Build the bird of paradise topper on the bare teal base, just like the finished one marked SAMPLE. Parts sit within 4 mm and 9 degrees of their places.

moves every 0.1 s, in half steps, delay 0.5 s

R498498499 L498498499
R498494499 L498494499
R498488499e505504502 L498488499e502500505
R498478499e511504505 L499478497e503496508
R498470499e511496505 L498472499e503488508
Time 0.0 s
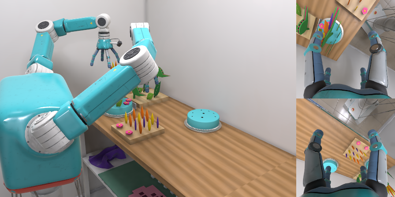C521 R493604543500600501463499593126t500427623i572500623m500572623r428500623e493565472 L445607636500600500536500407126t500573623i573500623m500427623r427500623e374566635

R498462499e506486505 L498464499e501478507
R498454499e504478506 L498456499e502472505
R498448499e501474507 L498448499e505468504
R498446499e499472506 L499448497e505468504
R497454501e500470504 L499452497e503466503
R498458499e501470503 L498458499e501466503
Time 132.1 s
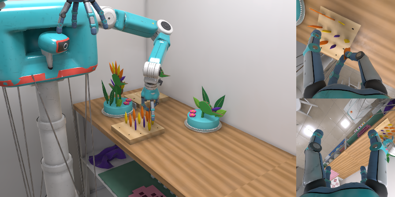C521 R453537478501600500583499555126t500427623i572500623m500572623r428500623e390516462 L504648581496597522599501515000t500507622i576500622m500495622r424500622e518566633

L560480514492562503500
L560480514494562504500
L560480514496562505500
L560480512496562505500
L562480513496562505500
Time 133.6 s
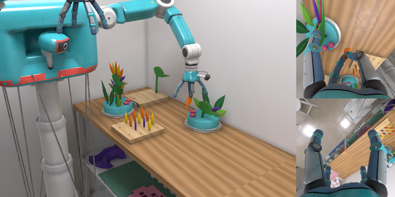C521 R453537478501600500583499555126t500427623i572500623m500572623r428500623e390516462 L554634591504600503499503400000t500507622i576500622m500495622r424500622e520535636

L560482514501564507500i499500500m500521485r501500500
L556486512501560507500
L541506507500544504500
L522526505501526503500
L509522504502512501500
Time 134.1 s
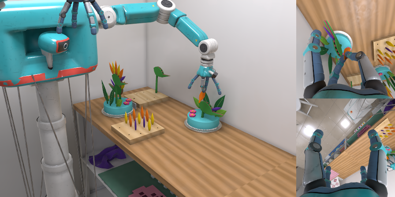C521 R453537478501600500583499555126t500427623i572500623m500572623r428500623e390516462 L571629594500600504444503417000t500507622i576500622m500495622r424500622e521541633

L502506501501504498500
hold
hold
L499496502
hold
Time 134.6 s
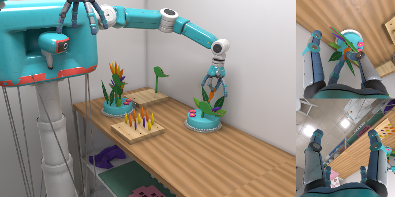C521 R453537478501600500583499555126t500427623i572500623m500572623r428500623e390516462 L582631596496600506417500445000t500506622i575500622m500495622r425500622e524552626

L499498502
hold
hold
hold
hold
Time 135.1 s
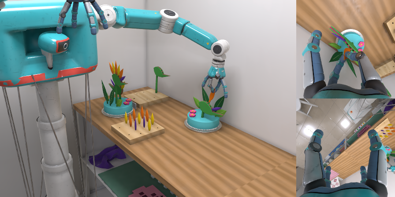C521 R453537478501600500583499555126t500427623i572500623m500572623r428500623e390516462 L582631596497600507416501446000t500506622i575500622m500495622r425500622e525552626

L499496502
hold
hold
L499498502
hold
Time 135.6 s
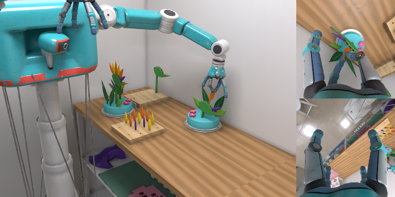C521 R453537478501600500583499555126t500427623i572500623m500572623r428500623e390516462 L582631596497600507416501445000t500506622i575500622m500495622r425500622e525552626

hold
L497500501
L495504502
L494508504
L495512506
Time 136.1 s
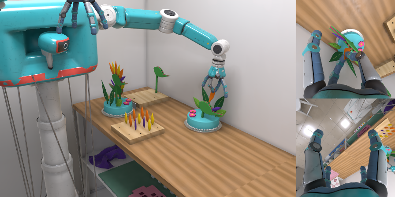C521 R453537478501600500583499555126t500427623i572500623m500572623r428500623e390516462 L583631596497600507416501445000t500506622i575500622m500495622r425500622e525552626

L497516507
L497516507
L498510505t500484489
hold
hold
